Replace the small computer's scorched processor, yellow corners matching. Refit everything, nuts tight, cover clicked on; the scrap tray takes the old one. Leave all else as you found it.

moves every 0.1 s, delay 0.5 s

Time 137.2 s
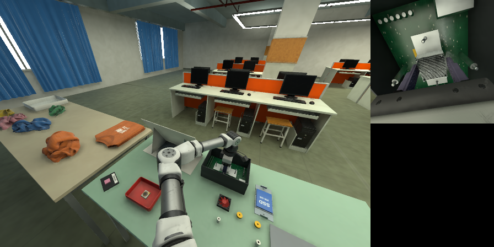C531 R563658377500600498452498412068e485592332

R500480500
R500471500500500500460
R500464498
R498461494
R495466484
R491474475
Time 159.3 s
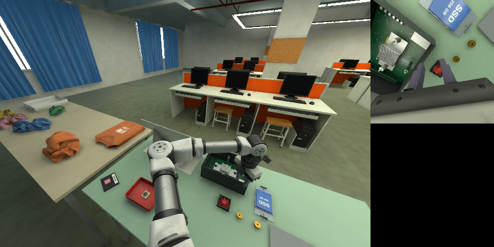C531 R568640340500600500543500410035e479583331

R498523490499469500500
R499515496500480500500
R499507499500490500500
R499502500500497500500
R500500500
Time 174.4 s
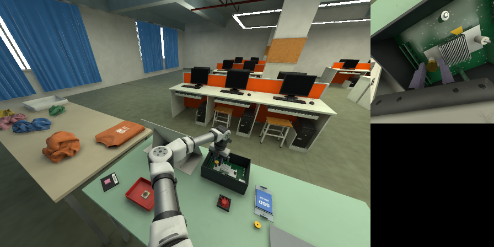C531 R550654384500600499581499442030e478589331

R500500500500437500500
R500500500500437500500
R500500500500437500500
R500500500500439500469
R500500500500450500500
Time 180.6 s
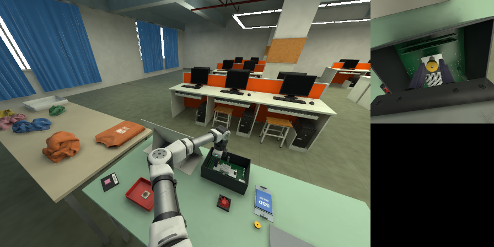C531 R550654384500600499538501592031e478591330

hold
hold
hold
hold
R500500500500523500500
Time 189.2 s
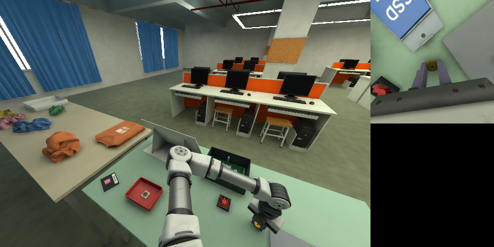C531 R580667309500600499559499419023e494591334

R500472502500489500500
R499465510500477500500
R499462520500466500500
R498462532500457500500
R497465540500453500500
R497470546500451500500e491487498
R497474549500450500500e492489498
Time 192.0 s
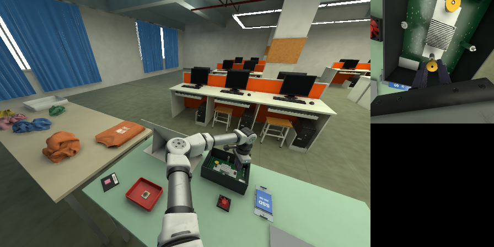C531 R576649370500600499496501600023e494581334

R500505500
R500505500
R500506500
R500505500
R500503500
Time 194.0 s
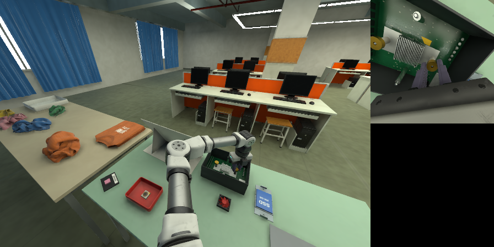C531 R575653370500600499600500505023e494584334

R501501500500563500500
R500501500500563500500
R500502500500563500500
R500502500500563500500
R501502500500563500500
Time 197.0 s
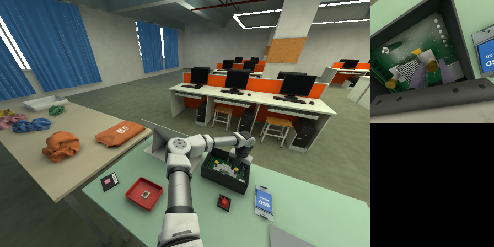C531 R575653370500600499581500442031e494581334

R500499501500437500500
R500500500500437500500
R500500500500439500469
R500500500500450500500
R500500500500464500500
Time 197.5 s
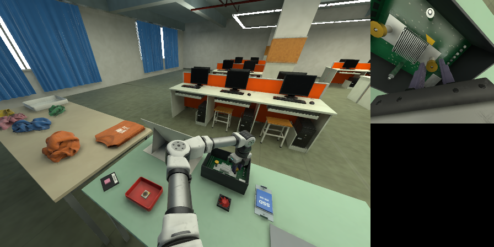C531 R575653370500600499588500548031e493584334

R500500500500481500500
R500500500500493500500
hold
hold
hold
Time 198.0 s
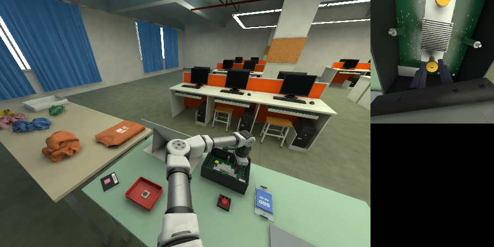C531 R575653370500600499513501599027e493583334

hold
R500500500500525500500e499504501
R500500500500550500500
R500500500500562500500
R500500500500562500500
R500500500500563500500
R500500500501563500500
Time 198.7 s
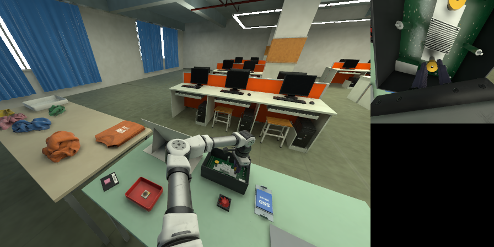C531 R575653370500600499495501600023e493583334

R500500501501563500500
R500500501500563500500
R500500501500563500500
R501500501501563500500
R501500501501563500500
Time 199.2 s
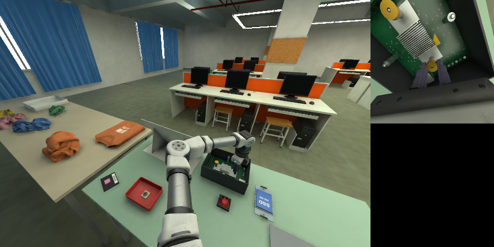C531 R575653370500600499582500557022e493584334

R501500501501563500500
R501500501500563500500
R501500500500563500500
R501500500500563500500
R501500500500563500500
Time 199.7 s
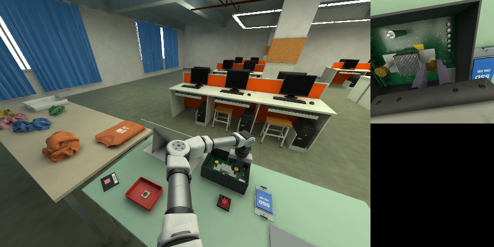C531 R575653370500600499587499451022e493584334

R501500500500564500500
R501500500500564500500
R501500500500563500500
R501500499500563500500
R501500499500563500500
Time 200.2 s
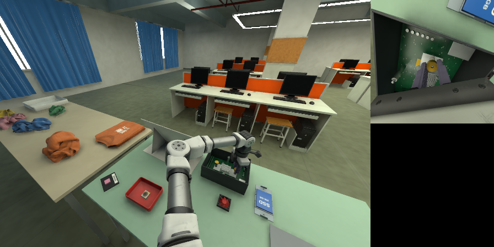C531 R575653370500600499494499400022e494584334

R501500499500561500510
R501500499500550500509
R501500499500532500500
R501500499500495500500
R500500500500460500500
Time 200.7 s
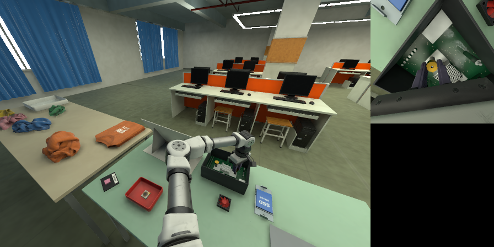C531 R575653370500600499407499462022e494584334

R499500500500441500500
R499499500500437499500
R500499500500437499500
R500500501500437500500
R500501501500437500500
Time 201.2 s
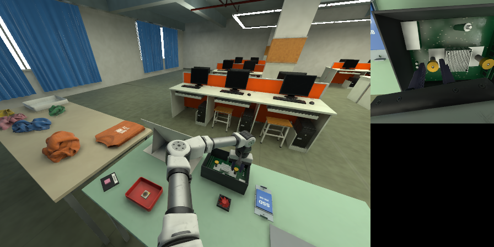C531 R576653370500600499403500525032e494584334

R500500500500437500500
R500500499499437500500
R500500499499437500500
R500500500500437500500
R500500500500437500500
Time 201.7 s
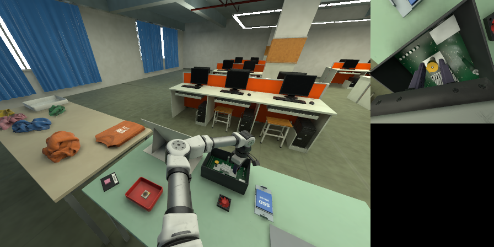C531 R576653370500600499425500434031e494583334

R500500500500437500500
R500500500500437500500
R500500500500437500500e497513500
R500500500500437500500
R500501500500437500500
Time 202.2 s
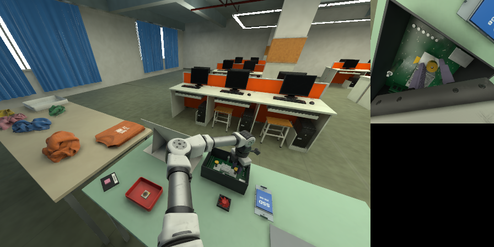C531 R575653370500600499538499407031e494582334

R500499501501437500500
R500500500500437500500
R500500500500437500500
R500500500500437500500e501501501
R500500500500439500469
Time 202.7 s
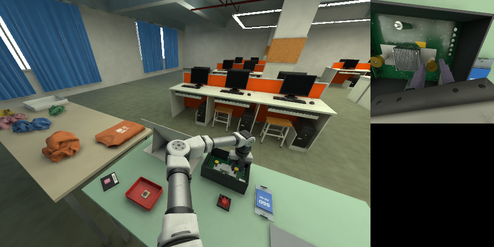C531 R575653370500600498600500494031e493584334

R500500500500450500500
R500500500500464500500
R500500500500480500500
hold
hold
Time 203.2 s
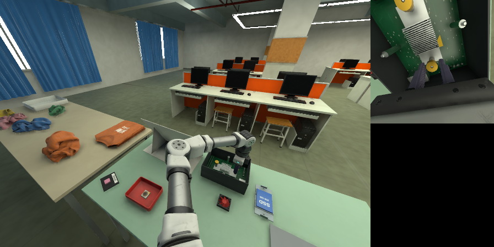C531 R575653370500600499549501587031e494583334

hold
hold
hold
R500500500500525500500
R500500500500550500500
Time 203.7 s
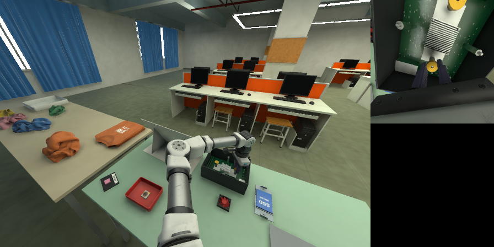C531 R575653370500600499495501600023e494584334

R500500500500562500500
R500500500500562500500
R500500500500563500500
R500500500500563500500
R500500500500563500500
R500500500500563500500
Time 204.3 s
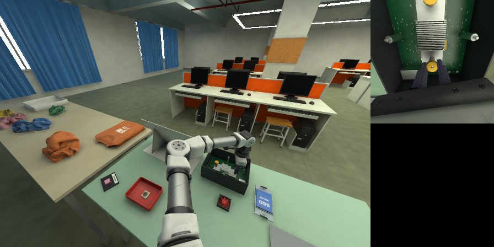C531 R575653370500600499539501592022e494584334

R501500500500563500500
R501499500500563500500
R501499500500563500500
R501499500500563500500
R501499500501563500500
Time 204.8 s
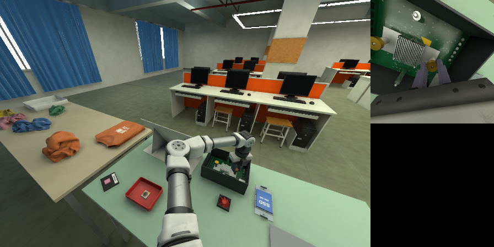C531 R575653370500600499599500516022e493584334

R501499500501563500500
R501499500500564500500
R501499500500564500500
R501499500500563500500
R501499500500563500500
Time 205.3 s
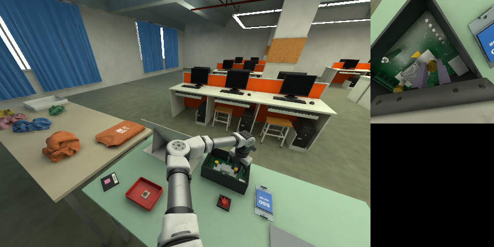C531 R575653370500600499548499412022e493584334

R501499500500563500500
R501499500500563500500
R501499500500563500500
R501499500500561500510
R501499500500550500509
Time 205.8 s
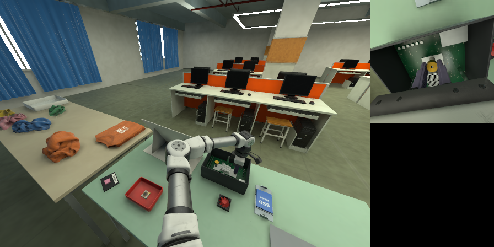C531 R575653370500600499442499419022e493584334

R501499500500532500500
R500500500500495500500
R499500500500460500500
R499500500500441500500
R500500500500437500500
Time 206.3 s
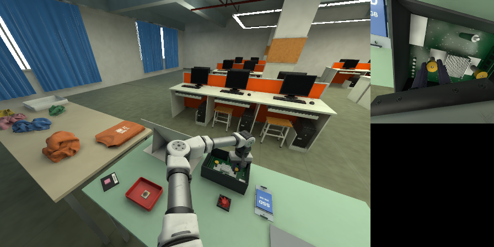C531 R575653370500600499401500515022e494584334

R500500500500437500500
R500500500500437500500
R500500500500437500500
R500500499500437500500
R500500499500437500500
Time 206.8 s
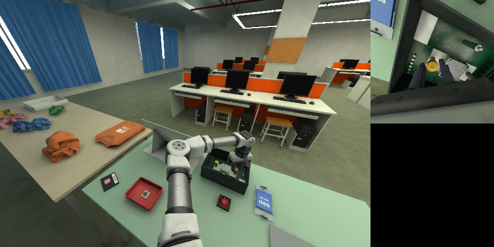C531 R575653370500600499404500473031e494583334

R500500500500437499500
R500500500500437499500
R500500500500437500500
R500500500500437500500
R500500500500437500500
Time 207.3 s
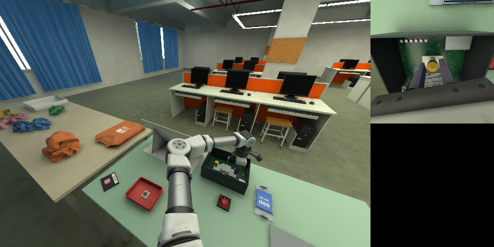C531 R575653370500600499483499402031e494582334

R500500500500437500500
R500500500500437500500
R500500500500437500500e497516501
R500500500500437500500
R500501500500437499500
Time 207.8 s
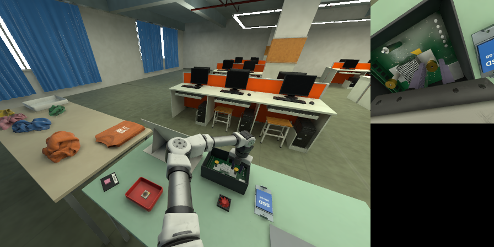C531 R575653370500600499581500442031e494581334

R500499501500437500500
R500500500500437500500
R500500500500439500469
R500500500500450500500
R500500500500464500500
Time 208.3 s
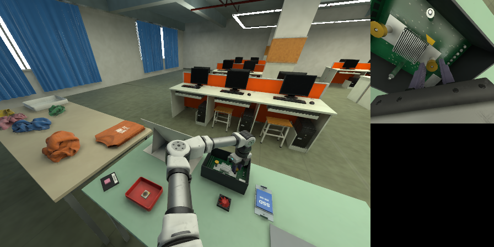C531 R575653370500600499588500548031e494584334

R500500500500480500500
hold
hold
hold
hold
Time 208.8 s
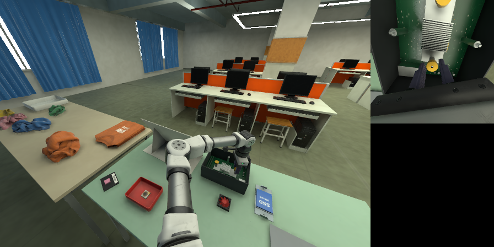C531 R575653370500600499507501600024e494583334

hold
R500500500500523500500
R500500500500546500500
R500500500500557500500
R500500500500558500500e499504500
R500500500500558500500
R500500500500558500500
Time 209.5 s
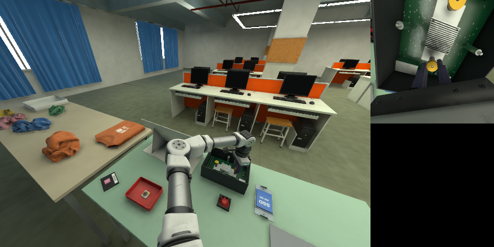C531 R575653370500600499495501600023e494583334

R500500500500558500500
R500500500500559500500
R500500500500559500500
R501500500500558500500
R501500500500558500500
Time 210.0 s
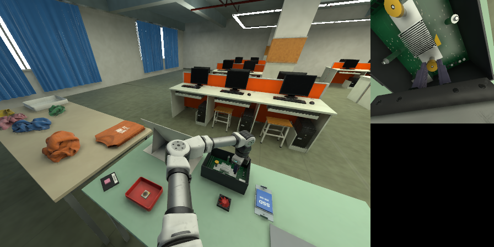C531 R575653370500600499577500564022e493584334

R501500500501558500500
R501500500501558500500
R501500500500558500500
R501500500500559500500
R501500500500559500500
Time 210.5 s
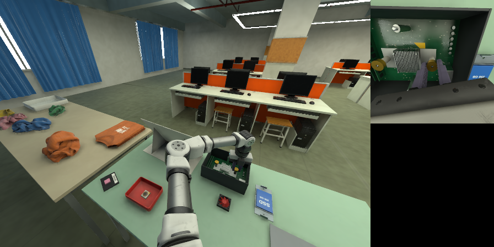C531 R575653370500600499594499466022e493584334

R501500500500558500500
R501500500500558500500
R501500500500558500500
R501500500500558500500
R501500500500558500500
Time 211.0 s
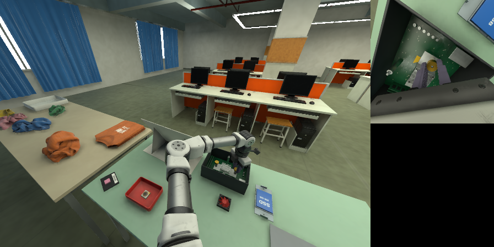C531 R575653370500600499529499404022e493584334

R501500500500559500500
R501500500500559500500
R501500500500559500500
R501500500500558500500
R501500499500555500500
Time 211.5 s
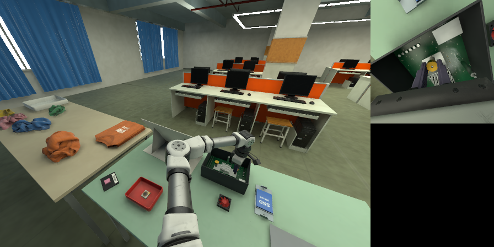C531 R575653370500600499425499434022e493584334

R500500499500536500500
R500500499500516499500
hold
R501500500500502500500
hold
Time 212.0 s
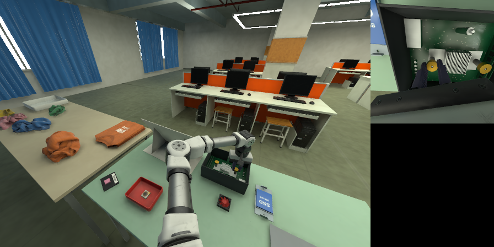C531 R575653370500600499405500531022e494584334

hold
R500500500500501500510
R500500500500501500509
hold
hold
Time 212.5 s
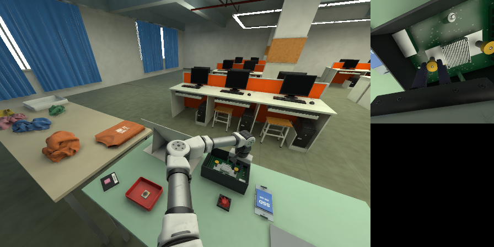C531 R575653370500600499419501558022e493584334

R500500500
hold
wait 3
R500495500
R500489500500500500540
R500480499500499500540
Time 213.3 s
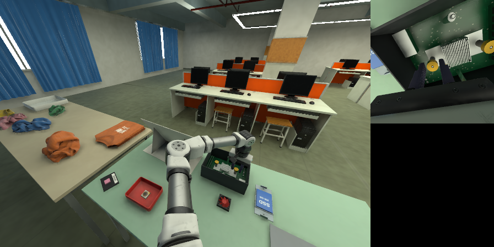C531 R575653370500600499420501559031e494584334

R498474497500497500540
R493471489500490500540e488487498
R486472479500481500527e477489496
R478477467500471500500e467486493
R472483459500463500500e461485490
R469492454500460500500e460490488
R468501453499459500500
